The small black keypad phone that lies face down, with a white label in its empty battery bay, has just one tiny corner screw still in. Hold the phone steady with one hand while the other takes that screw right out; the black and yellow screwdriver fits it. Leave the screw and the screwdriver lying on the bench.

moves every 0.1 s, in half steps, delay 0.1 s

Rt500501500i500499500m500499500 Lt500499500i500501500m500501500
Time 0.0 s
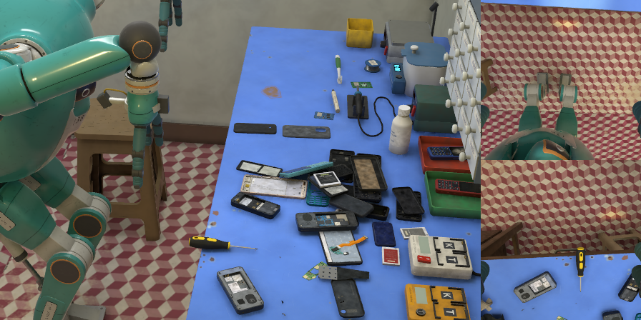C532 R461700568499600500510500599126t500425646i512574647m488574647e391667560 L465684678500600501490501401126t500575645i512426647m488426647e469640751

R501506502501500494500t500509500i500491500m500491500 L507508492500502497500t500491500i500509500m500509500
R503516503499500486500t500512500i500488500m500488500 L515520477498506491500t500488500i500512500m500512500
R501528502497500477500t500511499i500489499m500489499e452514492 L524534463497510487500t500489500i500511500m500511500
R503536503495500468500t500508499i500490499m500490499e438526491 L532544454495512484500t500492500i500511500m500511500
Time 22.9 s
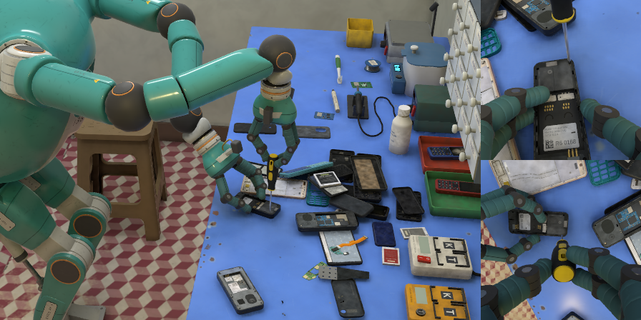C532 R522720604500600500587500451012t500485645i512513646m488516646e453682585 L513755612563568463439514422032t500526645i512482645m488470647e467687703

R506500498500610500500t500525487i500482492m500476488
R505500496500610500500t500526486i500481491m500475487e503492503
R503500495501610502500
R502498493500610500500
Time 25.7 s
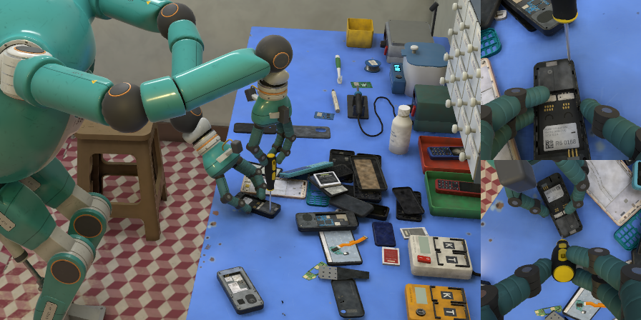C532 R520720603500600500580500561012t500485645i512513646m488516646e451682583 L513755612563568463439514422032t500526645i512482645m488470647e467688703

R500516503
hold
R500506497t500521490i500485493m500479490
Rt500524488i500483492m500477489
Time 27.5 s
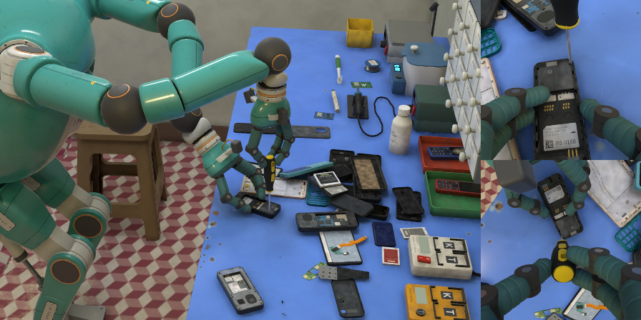C532 R520721603500600500579500561012t500485645i512513646m488516646e451683583 L513755612563568463439514422032t500526645i512482645m488470647e467688703

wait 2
R503504500
R503502500
R503500500
R503502500
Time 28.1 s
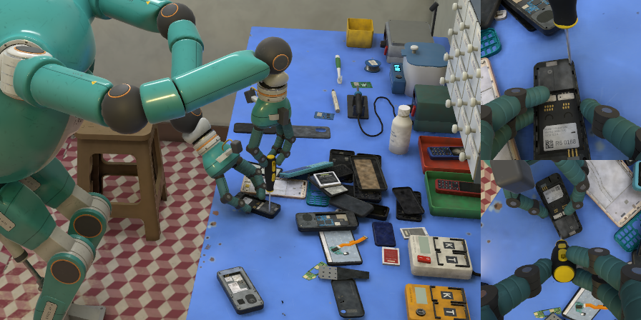C532 R520721604500600500579500561012t500485645i512513646m488516646e451682583 L513755612563568463439514422032t500526645i512482645m488470647e467688703

R503502500t500521490i500485493m500478490
Rt500517493i500487495m500481492
R500502500t500520490i500485493m500479490
R497506500t500523488i500483492m500477489
Rt500526486i500481491m500475488
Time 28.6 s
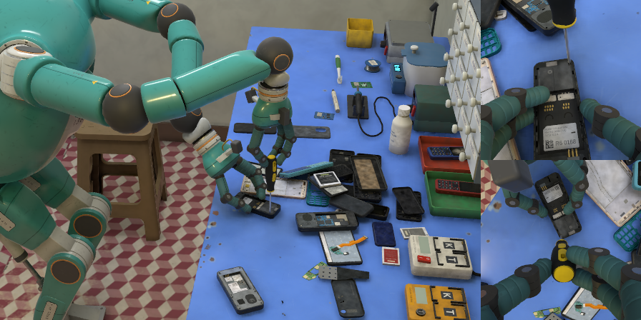C532 R520721604500600500579500561012t500485645i512513646m488516646e452682583 L513755612563568463439514422032t500526645i512482645m488470647e467688703

hold
hold
hold
hold
R498506494500454500500
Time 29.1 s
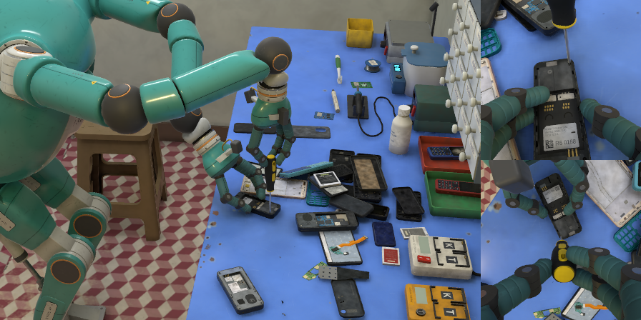C532 R520722604500600500579500561012t500485644i512513646m488516646e451683583 L513755612563568463439514422032t500526645i512482645m488470647e467688703

R498504491500408500500
R498506491500394500500
R501506492500392500500
R501506492498390501500
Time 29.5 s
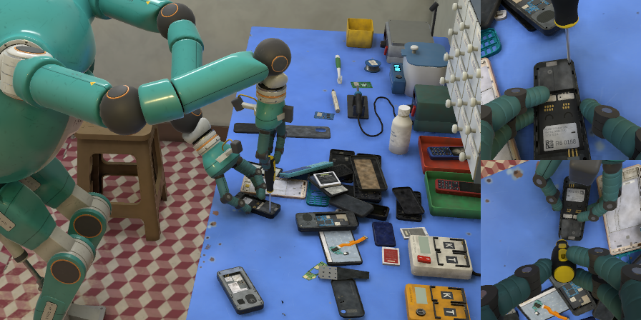C532 R520721602500600501518499598012t500485644i512513646m488516646e450683582 L513755612563568463439514422032t500526645i512482645m488470647e467688703

R502506493497390500500
R505506493499390498500
R507506492500390500500
R506506495498390501500
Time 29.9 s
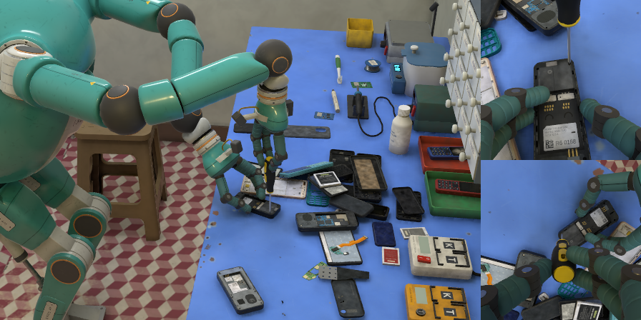C532 R520721601500600500448500585012t500485645i512513646m488516646e451683582 L513755612563568463439514422032t500526645i512482645m488470647e467688703

R507506497497390500500
R509506498499390498500
R507506499500392500500
R508506501500390500500
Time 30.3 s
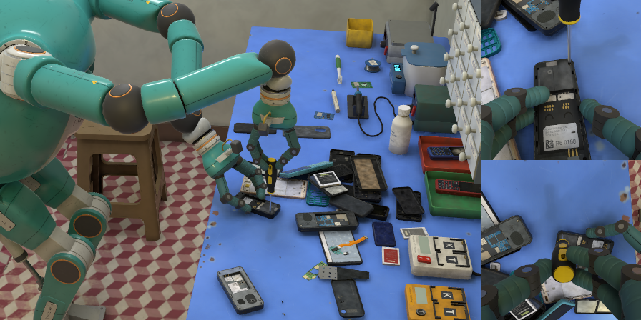C532 R522721600500600500402500520012t500485645i512513646m488516646e452683583 L513755612563568463439515422032t500526645i512482645m488470647e467688703

R508506504499390498500
R507506505499390498500
R505506506500390500500
R505506506500390500500
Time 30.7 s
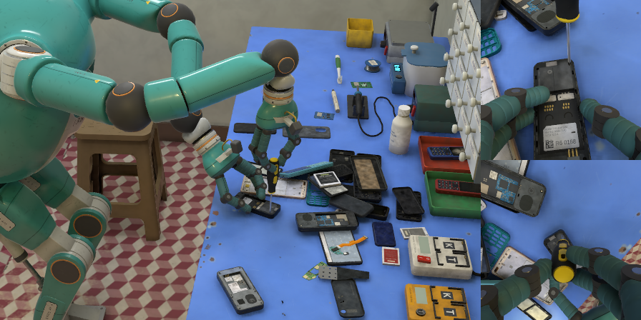C532 R523721601500600500425500434012t500485645i512513646m488516646e453682585 L513755612563568463439515422032t500526645i512482645m488470647e467688703

R503506507499390498500
R502506509499390498500
R499506508500390500500
R499506508500390500500
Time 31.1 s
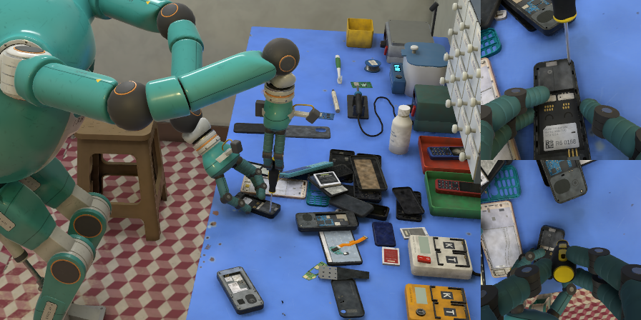C532 R524721603500600500488500401012t500485645i512513646m488516646e454682586 L513755612563568463439515422032t500526645i512482645m488470647e467688703

R498506507500390500500
R497506505500390500500
R494506505500390500500
R493506503500390500500
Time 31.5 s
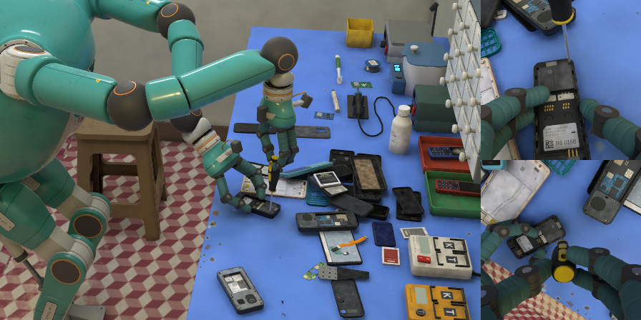C532 R523721604500600499572499431012t500485645i512513646m488516646e453682585 L513755612563568463439514422032t500526645i512482645m488470647e467688703

R493504501500398500500
R496500501501436502500
R499494498501484502500
R504494499500542500500
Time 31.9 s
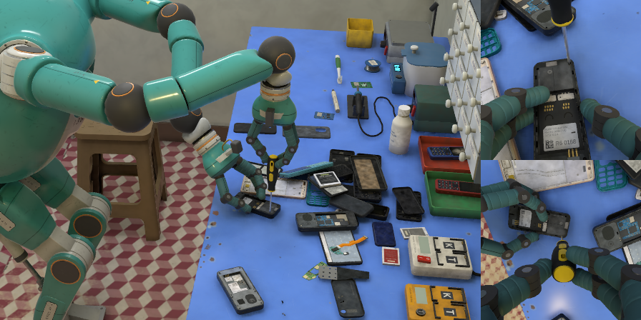C532 R522721604500600500596500472012t500485645i512513646m488516646e453682584 L513755612563568463439514422032t500526645i512482645m488470647e467688703

R506496498500586500500t500520491i500485494m500478490
R506498498500604500500t500519492i500486495m500479491
R506498498500608500500t500522490i500484493m500477490e504490505
R505498496500608500500t500525487i500482491m500476488
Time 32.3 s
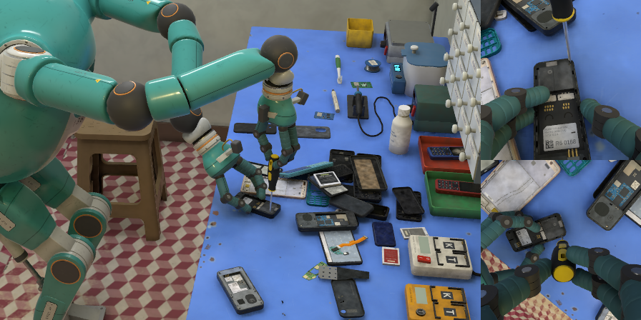C532 R523721604500600500560500420012t500485645i512513646m488516646e453682585 L513755612563568463439514422032t500526645i512482645m488470647e467688703

R505500493500608500500t500526486i500481491m500475488
R502502493500608500500
R501500492500608500500m500475487
R499500493502608499500
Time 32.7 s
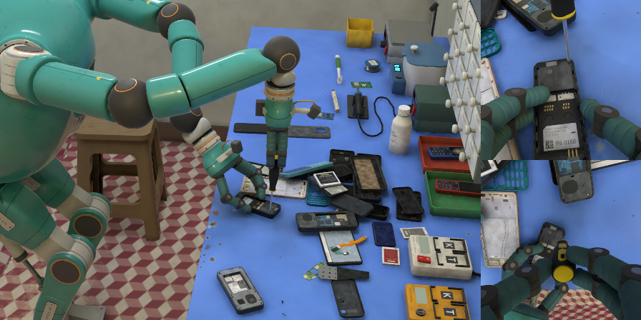C532 R524721603500600499482499402012t500485645i512512646m488516646e454681586 L513755612563568463439514422032t500526645i512482645m488470647e467688703

R499500493502608499500
R497500493501608502500
R495500494501608502500
R495500497500608500500
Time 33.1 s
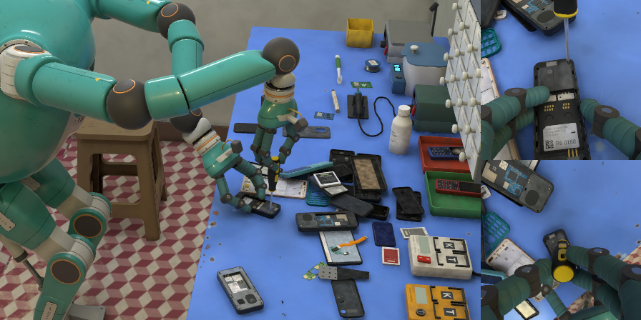C532 R523720601500600500416500446012t500485645i512512646m488516646e453681585 L513755612563568463439514422032t500526645i512482645m488470647e467688703

R495500497500608500500
R493500498501608502500
R492500499501608502500
R493498501500608500500
